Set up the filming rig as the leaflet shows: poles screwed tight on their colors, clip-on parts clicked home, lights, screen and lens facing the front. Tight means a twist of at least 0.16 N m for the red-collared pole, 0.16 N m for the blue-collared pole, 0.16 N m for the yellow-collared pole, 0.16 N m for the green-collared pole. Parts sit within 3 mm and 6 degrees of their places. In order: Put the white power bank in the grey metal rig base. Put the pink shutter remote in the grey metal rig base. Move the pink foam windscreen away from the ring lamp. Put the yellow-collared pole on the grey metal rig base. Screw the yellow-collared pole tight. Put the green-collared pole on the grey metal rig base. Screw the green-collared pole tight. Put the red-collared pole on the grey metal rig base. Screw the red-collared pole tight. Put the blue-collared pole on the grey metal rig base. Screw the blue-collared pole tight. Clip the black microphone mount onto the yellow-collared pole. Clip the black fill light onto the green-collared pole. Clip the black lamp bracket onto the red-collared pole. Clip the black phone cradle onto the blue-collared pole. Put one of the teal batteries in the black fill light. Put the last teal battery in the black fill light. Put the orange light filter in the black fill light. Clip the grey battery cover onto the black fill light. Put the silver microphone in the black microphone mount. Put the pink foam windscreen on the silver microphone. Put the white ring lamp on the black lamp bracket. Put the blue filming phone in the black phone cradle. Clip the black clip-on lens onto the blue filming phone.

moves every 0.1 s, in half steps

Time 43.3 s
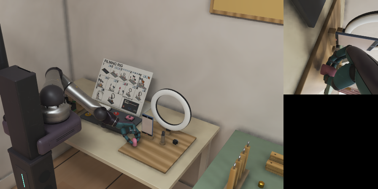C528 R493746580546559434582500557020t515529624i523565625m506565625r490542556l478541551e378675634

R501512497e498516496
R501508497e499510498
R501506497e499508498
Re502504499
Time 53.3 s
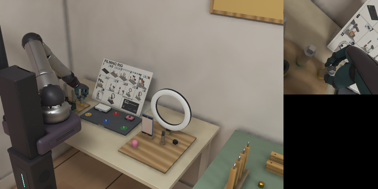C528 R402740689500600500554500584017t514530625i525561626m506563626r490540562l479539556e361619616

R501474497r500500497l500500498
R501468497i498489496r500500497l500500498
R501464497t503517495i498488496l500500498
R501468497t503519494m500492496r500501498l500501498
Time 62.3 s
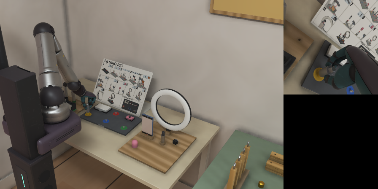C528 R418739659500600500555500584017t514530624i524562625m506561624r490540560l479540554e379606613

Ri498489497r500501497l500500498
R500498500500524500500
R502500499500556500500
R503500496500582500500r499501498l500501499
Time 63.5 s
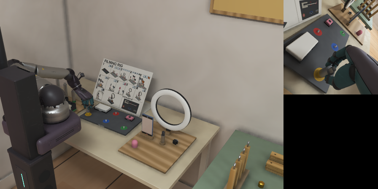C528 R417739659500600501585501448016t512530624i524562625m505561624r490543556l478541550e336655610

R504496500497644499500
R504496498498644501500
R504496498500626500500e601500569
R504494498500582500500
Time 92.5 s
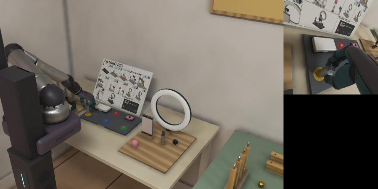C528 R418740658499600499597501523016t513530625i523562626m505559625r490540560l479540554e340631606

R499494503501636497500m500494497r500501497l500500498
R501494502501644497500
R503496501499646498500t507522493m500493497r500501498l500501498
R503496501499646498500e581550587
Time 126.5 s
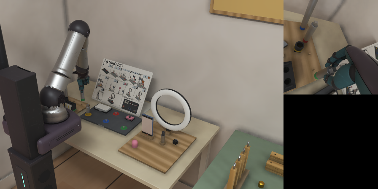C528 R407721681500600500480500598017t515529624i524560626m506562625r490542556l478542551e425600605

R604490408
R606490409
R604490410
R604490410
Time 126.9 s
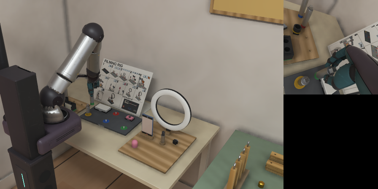C528 R425720666500600500480500598017t515529624i524560626m506562625r490542556l478542551e444598589

R604490408500498500500
R605490408
R605490408
R606490409501500502500
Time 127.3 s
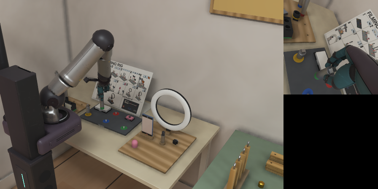C528 R443718650500600501479499598017t515529624i524560626m506562625r490542556l478542551e457600568

R604492410e545524378
R604494410
R603498411
R597504414
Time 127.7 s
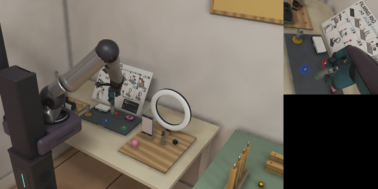C528 R461718635499600501479499598017t515529624i524560626m506562625r490542556l478542551e464605547

R589514423
R576524434
R558534447
R542540460
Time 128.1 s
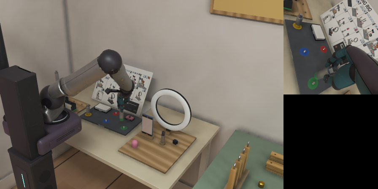C528 R474722624499600501479499598017t515529624i524560626m506562625r490542556l478542551e468611534

R526540476
R513536486
R504524494
hold
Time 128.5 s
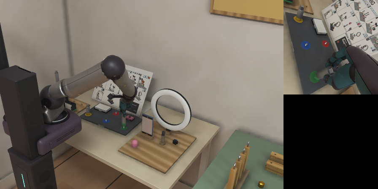C528 R477728622499600501479499598017t515529624i524560626m506562625r490542556l478542551e471617532

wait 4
R498498501
hold
hold
hold
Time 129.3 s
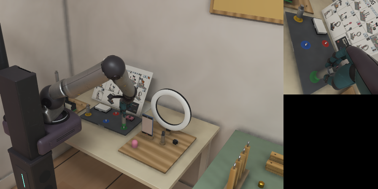C528 R477728622499600501479499598017t515529624i524560626m506562625r490542556l478542551e471617532

R497502499
R496506500
R496508500
R497508499
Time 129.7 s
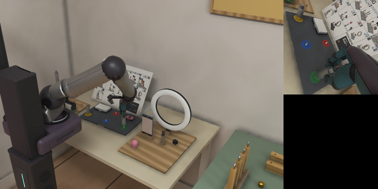C528 R477730622499600501479499598017t515529624i524560626m506562625r490542556l478542551e472618533

R499508498
R499506498
R497508499
R497508499
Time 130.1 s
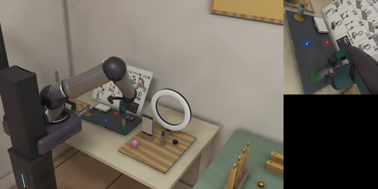C528 R477731622499600501479499598017t515529624i524560626m506562625r490542556l478542551e473619533

hold
hold
hold
hold
R497504499
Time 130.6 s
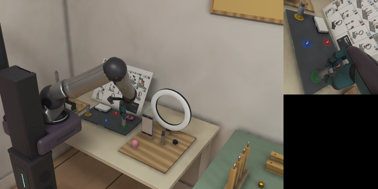C528 R477732622499600501479499598017t515529624i524560626m506562625r490542556l478542551e473619533

R497508499
hold
R497502499500508500500
R496502500500546500500
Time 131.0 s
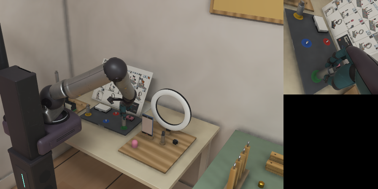C528 R477733622499600501482499598016t514529624i524560626m506561625r490542556l478542551e473620533

R496502500500592500500
R495502503500624500500
R496502502500638500500e444418644
R497502499501640497500
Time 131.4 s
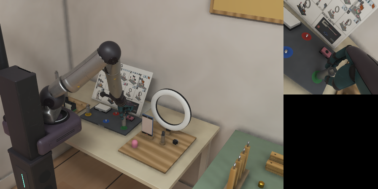C528 R477733623499600502550499587016t511528624i524558625m506561625r490542556l478542551e466607549

R499502498499640498500
R501502497498638496500t508521494m500492497r500501499e448482644
R499500498497636499500
R498500496497638499500e474518603
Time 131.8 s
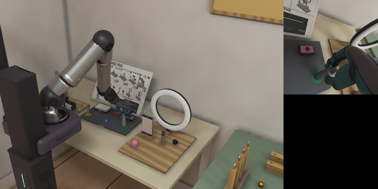C528 R477733623501600502597499523016t512528624i524558625m506561625r490543556l478542551e458602572

R496502497497640499500
R496502497497642499500
R495502498498640501500
R495502498498604501500
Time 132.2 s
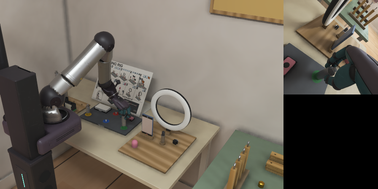C528 R477733622502600500583499444016t513529624i524559626m506562625r490543556l478542551e457607585

R494502501498558501500t506518495i498491497m500493497
R496502500498522501500t502507499i499496499m500497499
R496502500t499499500i500499500m500500499
Rt499496500i500501500m500502500
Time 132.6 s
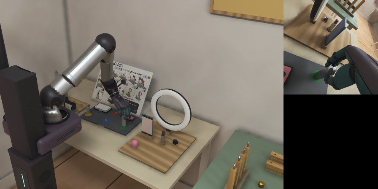C528 R477733622502600499573498432019t513528624i525561626m506564625r490543556l478542551e458610588

Rt499494500i500503500m500504500
Rt501495500i500508499m500504500r500500503l501498502
Rt502499500i499508499m500504500r500499503l501497503
Ri499506499m500501500r500498507l500498505
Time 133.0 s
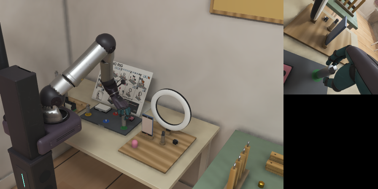C528 R477733622501600499573498432030t514524624i524569625m506568625r490542558l479539553e458611588

R499498498500498500500t501502500i499501500r500499504
R501496497501462502500i500498500l500500502
R503492496501416502500r500500502l501500502e491466462
R502492495501380502500m501500500
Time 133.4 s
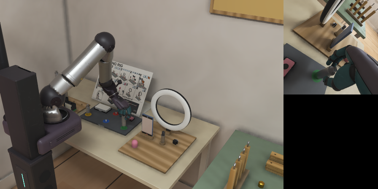C528 R477733622501600500589499455028t515525624i524568625m506568625r490541563l479539557e457608586

R498494496501364502500r500500502
R495496498501360502500r500500502l500500502e497462429
R493498499500362500500
R495498498500364500500e528490398
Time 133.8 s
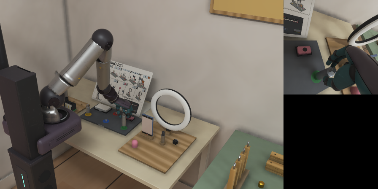C528 R477732623501600500594500534028t515525624i524568625m507568625r490541565l479539559e456601575

R494500496500364500500r500499501
R495500496501362502500
R497500495501360502500t500502500i500499500m500499500
R499500494503360501500t500506500i500495500m500495500
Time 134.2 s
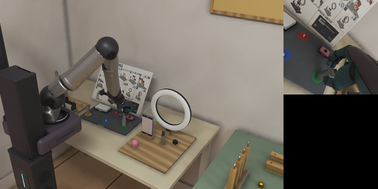C528 R476732623499600499539501592026t515526625i524567625m507567625r490540566l479539559e464604554

R501498493502360499500e567600355
R507496492504388498500t500500499i500495500m500495500
R508496494504432498500t499499499i500495500m500495500
R505498497t498503499i499500500m500499500
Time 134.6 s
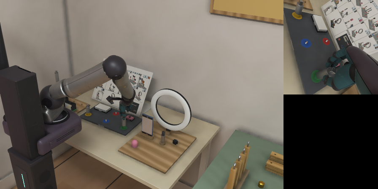C528 R476732622500600500480500598020t516526624i524561625m507563626r490540566l479539559e472618535

Rt500512498i499498499m499496498r500500499l500500499
Rt501519495i499495497m499493496r500500497l501500497
Rt501515496i499494498
Rt501516495i499494498m500492496r500500497l501501497
Rt501517495i499493498m500491496r500500497l501501497
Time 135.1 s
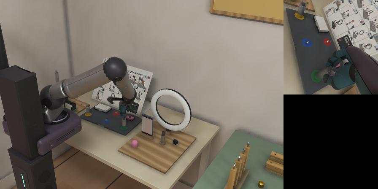C528 R477732622500600500479500598017t516530624i523561625m506563625r490540563l479539556e473619533

R498498501500512500500t501519494i499492498m499490496r500500497
R499498503500552500500r500500497l500500498
R497498504500596500500r500500497l500500498
R499498503500626500500t501518495i499494498m500492497l500500498e442406620
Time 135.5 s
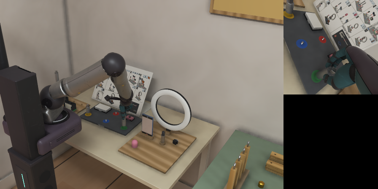C528 R477732622499600500503500600017t516529624i524560625m506562625r491540559l479540553e470613538

R501498502500638500500t501520493i499494497m500491496r500501498l500501498
R502498499499640498500e431436659
R502498499498638496500t503521493i499495498
R503498496498638496500r499501499l500501499e440480641
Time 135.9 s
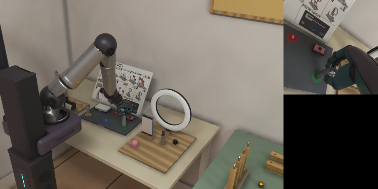C528 R477732623499600501575500566016t515529624i524559624m506562625r491541557l479541551e460601563

R503498496496636497500
R502498495497638499500e470514599
R500498496497640499500t503520494r500502499
R498498496497642499500
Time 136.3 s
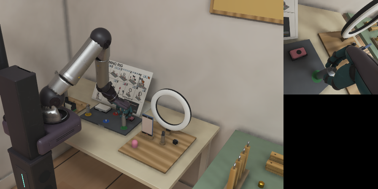C528 R477732622500600501600500491017t516529624i524559624m506562625r490542556l478542551e454602581

R497498495497638499500e516548553
R495498496498600501500
R495498496498556501500t502516496i499495499m500492497
Rt500506499i499498500m500497499
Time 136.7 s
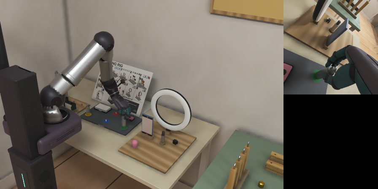C528 R477732622501600500576500435016t517530624i524561625m506563625r490543556l478542551e456608588

R496498497t499498500i500500499m500501500
Rt499496500i500502500m500502500
Rt499496499i500503499m500503499
Rt499497500
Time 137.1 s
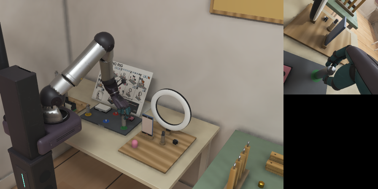C528 R477732622501600500573499432023t517527624i524564625m506565625r490543556l478542551e456609588

Rt500499500
hold
R499498498500494500500
R502500499500458500500
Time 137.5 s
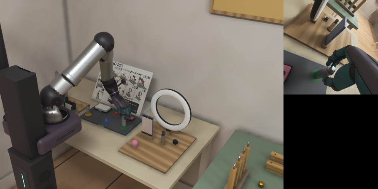C528 R477732622500600500575499433025t516526624i524565624m506567625r490543556l478542551e456609588

R502500499500412500500
R499500498500378500500r500499501l500499501
R496498497500364500500t499500500i500501501m500501501r500499502l501497503
R495498498501362502500i500502501r500498506l500499504e501466432
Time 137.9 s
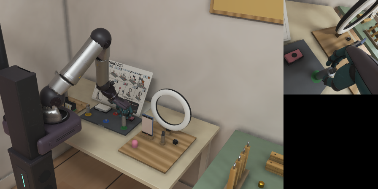C528 R478732622501600500600499496026t516525624i524566625m506568625r490542557l479540552e453603583

R495498498501366502500i500502501r500499504l500499503
R494500496501368502500l500500502e537494398
R495500496500370500500r500500502l500501503
R495500496500368500500l500501503
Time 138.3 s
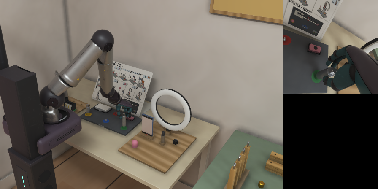C528 R477732623500600499573500568027t516525624i524567625m506568626r490541562l478540556e457600568

R495500496503364501500r500500502
R497498495503360501500t499505500i500495500m500494500r500499504l501499503
R503498492502360499500e575610335
R509496491502384499500t500502500i500495500m500494499
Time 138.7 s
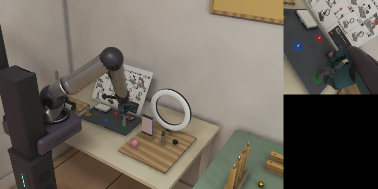C528 R475733623500600499500501600020t516528625i524563625m506563626r490540566l479539560e469611542

R510496493504430498500t499499500i500495500m500495500
R505496497503494501500t499508498i499497499m500496498r500500499l500500499
R500498500503562501500t500516496i498495498m500493497r500500497l500500497
R498500501501608502500t501522493i498493497m500491495
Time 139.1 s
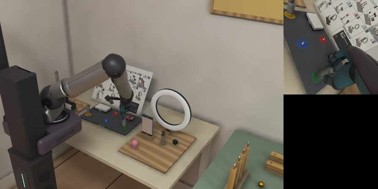C528 R476732622499600500502500600017t515529624i523560625m506562626r490540564l479539558e472616536

R498498501500632500500t501515496i499496499m500493497r500500497l501500497e432398648
R500498500499638498500t502516495i499496498r500500497l501501498
R502496499498636496500t503518494i499495498m500491496r500500497l501501498e422440668
R503496496498632496500t504520494i499494498m500490496r500500497l500500498
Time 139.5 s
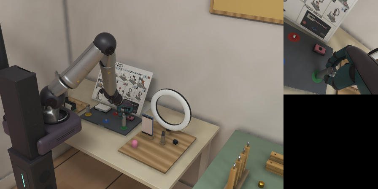C528 R477732623499600501573500568017t515529624i523560624m506563625r490540561l479540555e460601561

R503496496498628496500r500500497l500500498
R503496496497628499500l500500498e448498612
R501496497497632499500r500501498l500501498
R500498496497636499500e487528572
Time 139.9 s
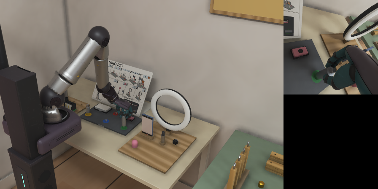C528 R477732622500600501600500498017t516529624i523560625m507562625r491540558l479541552e452600581

R498498496497640499500
R496498497498634501500r499501499l500501499
R495498498499596503500
R495498498499550503500t501515496i499495499m499492497
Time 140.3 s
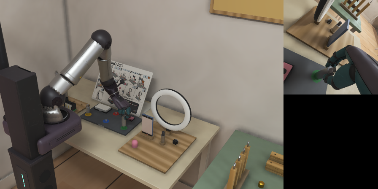C528 R477732622501600500576500434017t517530624i523561625m507563626r490541557l478542551e453607590

Rt500505499i500498499m500497499r501500500
Rt500498500i500500499m500501500r501499501l500499501
Rt499496500i500502500m500503500
Rt499495500i499503500m500504499
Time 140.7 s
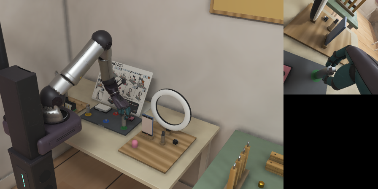C528 R477732622500600500573500432023t517527625i524563625m507565626r491540557l478541552e453607590

R497498499
R499498498500500500500t500499500
hold
R500500500500492500500
R500500500500454500500
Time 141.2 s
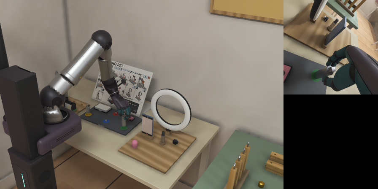C528 R477732622500600500574500433027t517525625i523565625m507568625r491540558l478541552e453607590

R502500499500408500500
R501498497502376499500
R497498499500364500500t499500500i500502500r500499502l501499502e492460446
R493498499500364500500t499501500r499501505l501498503
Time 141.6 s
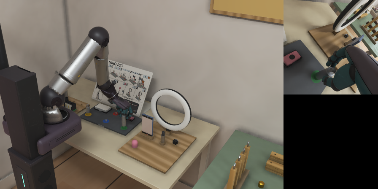C528 R478732622501600500599499488027t517525625i523565625m507568625r491540558l478540553e450601585

R493500499500370500500i501502500r499501505l501499505
R494500496501374502500t499501500r500500503e542494402
R494500496501376502500r500500502l500500503
R495500496501374502500r500500502
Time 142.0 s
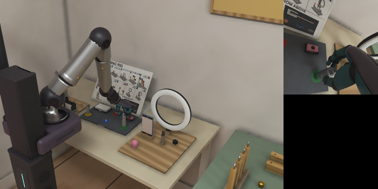C528 R477732623500600499580500560027t515526625i524567625m507568625r490540563l479539558e456599570

R495500496503368501500l500500502
R498498496503362501500t500506500i500496500m500495500r500500502
R504496494503360501500e584616317
R509496491504380498500i500496500m499495500
